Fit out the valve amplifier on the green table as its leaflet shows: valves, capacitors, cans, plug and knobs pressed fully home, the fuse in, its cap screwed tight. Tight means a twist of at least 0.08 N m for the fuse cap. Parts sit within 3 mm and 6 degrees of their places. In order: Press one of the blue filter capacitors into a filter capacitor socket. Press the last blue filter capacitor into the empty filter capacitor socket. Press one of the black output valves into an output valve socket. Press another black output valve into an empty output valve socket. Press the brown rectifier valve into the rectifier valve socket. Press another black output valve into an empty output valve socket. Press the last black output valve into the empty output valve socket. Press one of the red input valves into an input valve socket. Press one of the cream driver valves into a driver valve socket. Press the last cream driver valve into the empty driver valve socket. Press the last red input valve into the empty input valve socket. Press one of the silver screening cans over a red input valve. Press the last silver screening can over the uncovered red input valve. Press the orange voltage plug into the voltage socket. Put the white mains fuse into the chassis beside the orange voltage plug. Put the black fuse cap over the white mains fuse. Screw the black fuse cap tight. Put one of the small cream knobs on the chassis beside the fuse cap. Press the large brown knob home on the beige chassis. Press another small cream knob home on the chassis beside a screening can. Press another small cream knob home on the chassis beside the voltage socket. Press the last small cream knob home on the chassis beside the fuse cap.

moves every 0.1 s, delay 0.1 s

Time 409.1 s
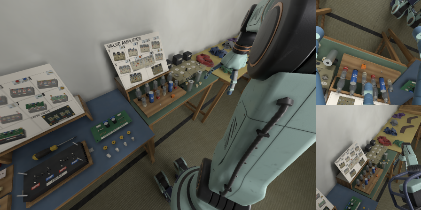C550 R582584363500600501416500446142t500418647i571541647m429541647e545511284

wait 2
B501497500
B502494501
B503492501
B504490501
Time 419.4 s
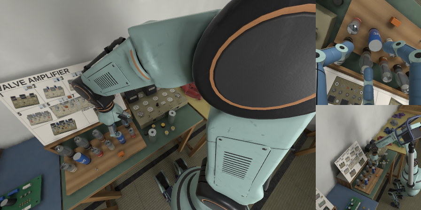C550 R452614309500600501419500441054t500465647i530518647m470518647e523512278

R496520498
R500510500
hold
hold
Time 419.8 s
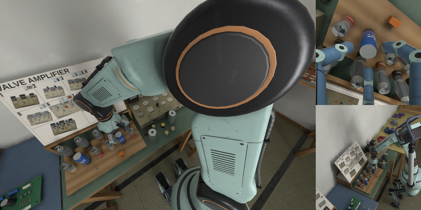C550 R449623307500600501419501441054t500465646i530518647m470518647e518515280

hold
R500507501499500501500t500504501i495497500m505497500
R499514502
R499514501t500505500
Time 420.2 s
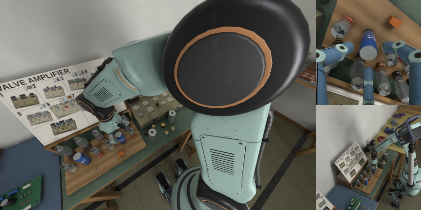C550 R449625308499600500419499441051t500466647i529517647m471517647e517515280

R500510500t500506500i495497500m505497500
R500506499t500506500i495497500m505497500
R500502500t500506500i495497500m505497500
R500500500t500506500i495497500m505497500
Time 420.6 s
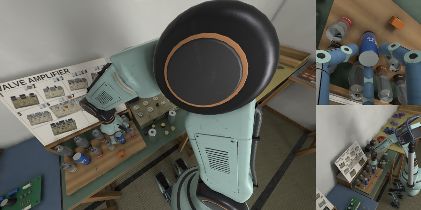C550 R449629308499600500419499441037t500473647i523513647m477513647e515516281

Rt500506500i495497500m505497500
Rt500503500i499499500m501499500
Rt500512494i485491492m515491492
Rt500523488i471483481m529483481
R500499500t500531481i462478470m538478470
R500492500m537479471
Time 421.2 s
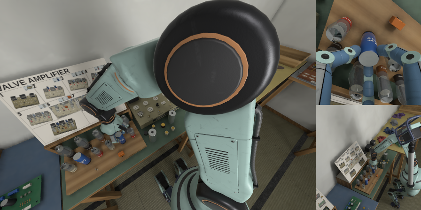C550 R449629308499600500419499441029t500478646i520512647m480511646e515516281

R500483500t500529482
R501471501
R503461503
R508455510
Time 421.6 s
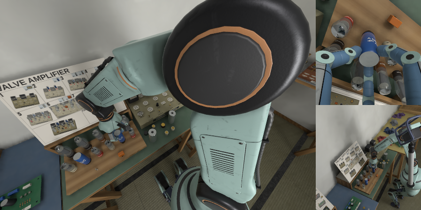C550 R449622308499600500419499441028t500479646i519512646m481511646e519514280

R513455518
R519459525
R523464530
R525469534
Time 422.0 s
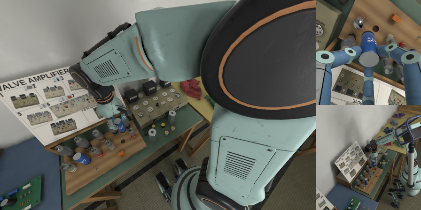C550 R454603315499600500419499441028t500479645i519512646m481511646e527511277

R526473538500500499500
R526477540
R526480541
R526484543
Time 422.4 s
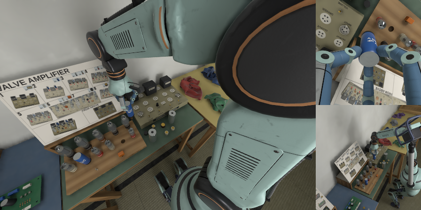C550 R465591331499600499419499441028t500479645i519512646m481511646e531510277

R526487544
R525489546
R524491547
R523494547
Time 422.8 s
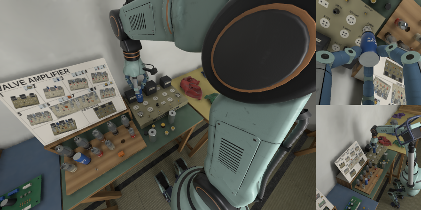C550 R476584350499600499419499441028t500479645i519512646m481511646e529512282

R523496547
R521498548500501500500
R520500549t500528484m537480472
R519504549
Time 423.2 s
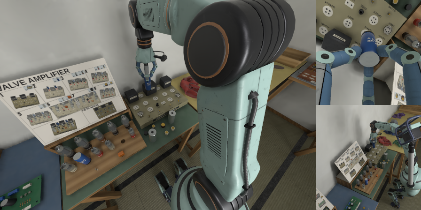C550 R486582371499600499419499441028t500479645i519512646m481511646e526518295

R518507549
R516510549
R515514549
R514520547
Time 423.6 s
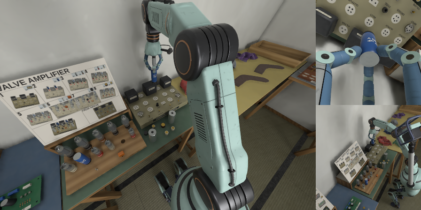C550 R493585393499600499419499442028t500480646i519512646m481512646e524529312

R512525544
R509533537
R506540529
R503543517
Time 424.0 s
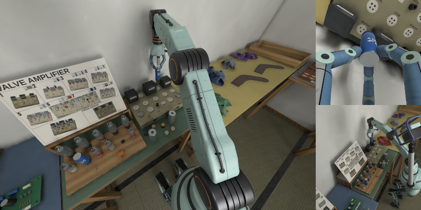C550 R499596411500600499419499442028t500480646i519512646m481512646e523548330

R501542508
R500532502
R500521500
R500510499
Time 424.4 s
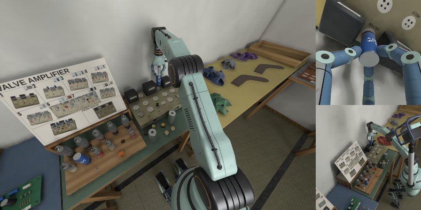C550 R499613416500600499419499442028t500480646i519512646m481512646e523553333

hold
hold
hold
Rt500531481i460477465m540478466
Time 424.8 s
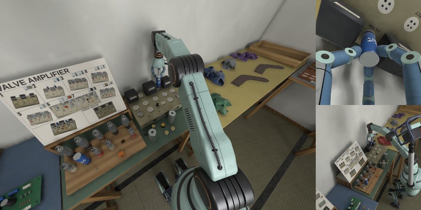C550 R499616416500600499419499442028t500480646i519512646m481512646e523552333

R498500500500500501500t500533478i457475460m542477461
R497500500500499502500m543477461
R498502500
R500504500t500533478i457475459
R500505500
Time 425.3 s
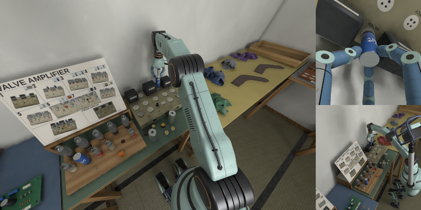C550 R498616416498600499419498441027t500480645i519512646m481512646e523552333

R500505500
R500506500
R500507500
R500508500
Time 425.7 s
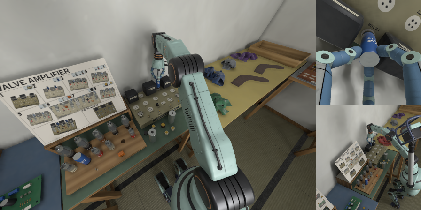C550 R498618416498600499419498441027t500480645i519512646m481512646e523552333

R500508501
R500509501
R500510500
R500512500
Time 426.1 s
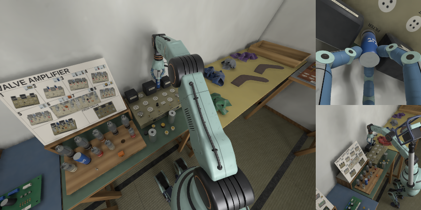C549 R498620417498600500419498441027t500480645i519512646m481512646e523553334

R500513501
R500513500
R500515500t500534477i458475462m542475462
R500517500
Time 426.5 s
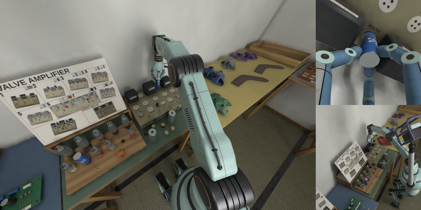C549 R498621417497600500419498441027t500480645i519512645m481512646e523552334

R500518500
R499501502500500500500
R499501501499500500500
hold
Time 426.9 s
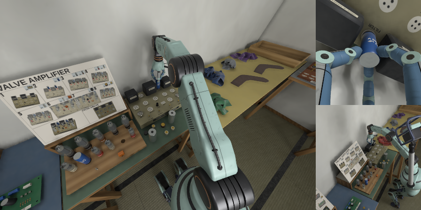C549 R498621417497600500419498441027t500480645i519512646m481511646e523552333

hold
hold
hold
R500500500
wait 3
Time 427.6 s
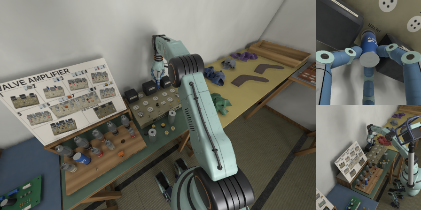C550 R498621416497600500419498441027t500480645i519512646m481512646e523552333

hold
R500501500t500519491i475485485m525485485
R500502500t500499500i499500500m501500500
Rt500498500i501501500m499501500
Rt500496500i503502500m497502500
Rt500490500i508505500m491505500
Rt500486501i511506500m488506500
Rt500490501i509504500m491505500
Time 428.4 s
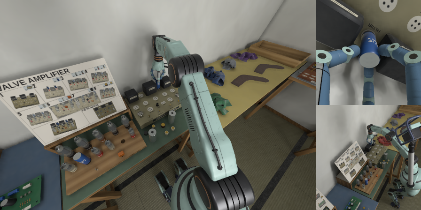C550 R498621416497600500419498441037t500475645i523514646m477514646e523552333

Ri504502500m496502500
hold
hold
R500499499
R500498499
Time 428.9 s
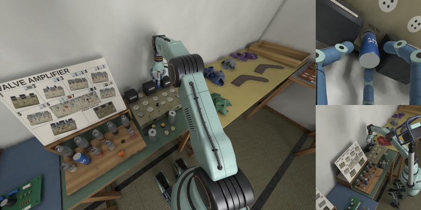C550 R498621416497600500419498441055t500465646i531518646m469518646e523552333

R500493500
R500486501
R497480495
R490475486499501500500
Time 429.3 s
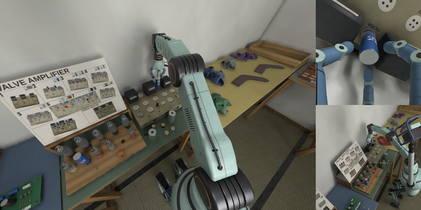C550 R498618416497600500419498441055t500465646i531518646m469518646e523552333

R482474474499502499500
R475477465500503499500
R472482459500504500500
R471487457500506500500
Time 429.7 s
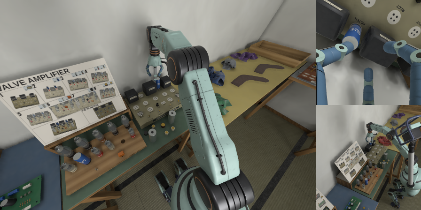C550 R491607406498600500418498443055t500465646i531518646m469518646e521542324

R470490457499508500500
R470492457499510500500
R470493457500511500500
R470494456500512500500
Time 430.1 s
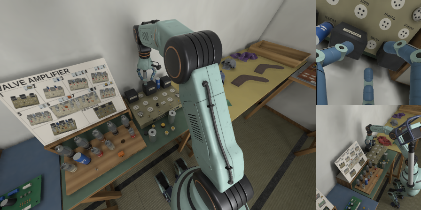C550 R479603387498600500412498453055t500465646i531518646m469518646e519529310

R471496457499513500500
R470497457499514499500
R470498457499514499500
R470498458499515500500
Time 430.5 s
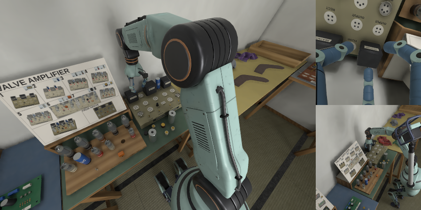C550 R466601368499600500404499471055t500465646i531518646m469518646e517523299

R471499458499516500500
R471500458500516500500
R470501457500515500500
R470501457499515500500
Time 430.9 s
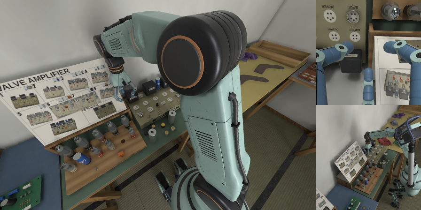C550 R453601349499600500400499494055t500465646i531518646m469518646e516519291

R471503458499516500500
R471504458500515500500
R470504457500514500500
R471505457499514500500
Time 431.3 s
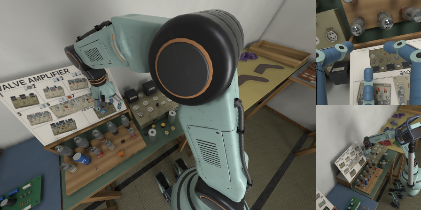C550 R441602330500600501401500517055t500465646i531518646m469518646e513518286

R471507458499513500500
R470508457499512500500
R470509457499511500500
R471511457500509500500
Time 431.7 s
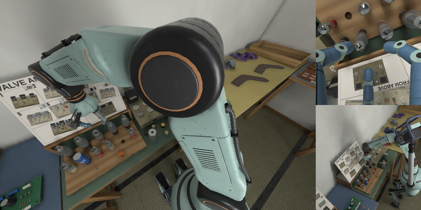C550 R428604311501600500407501536055t500465646i531518646m469518646e507520282

R471514458500507501500
R471518459500506501500
R474522462499504500500
R477527467499502500500
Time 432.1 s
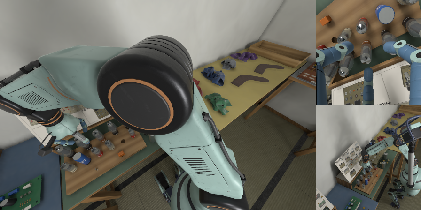C550 R416610293501600500412500547055t500465646i531518646m469518646e498524278

R484528476
R491523487500501501500
R497515495
hold
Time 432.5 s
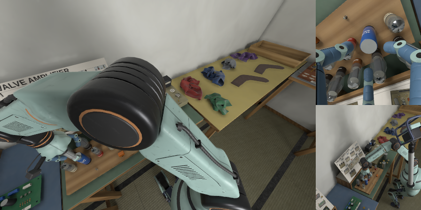C550 R409621282501600500413501549055t500465646i531518646m469518646e490529275

hold
hold
R501505498t500504500i497498500m504497500
R502510496500499501500
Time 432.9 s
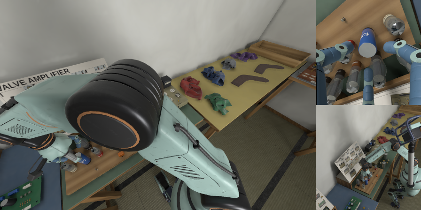C550 R408623281500600500413501549055t500465646i531518646m469518646e489529275

R502513496t500504500i497498500
R501513499t500504500i497498500m504498500
R500509500t500504500i497498500m504498500
Rt500504500i497498500m504498500
